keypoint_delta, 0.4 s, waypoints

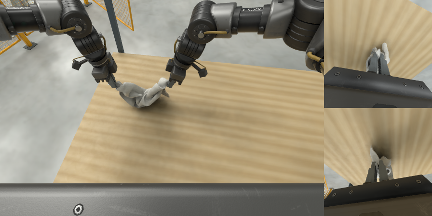R 36 513 442, -27 96 6, -18 2 -98, 8. L -204 515 441, 13 99 0, 2 -1 100, 5. Base. Head 0 58. Camera 673, 0 85 53, 100 0 0

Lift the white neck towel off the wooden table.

R524468474509504497515504487 L517470470506500495506500505 B500500500 E500498
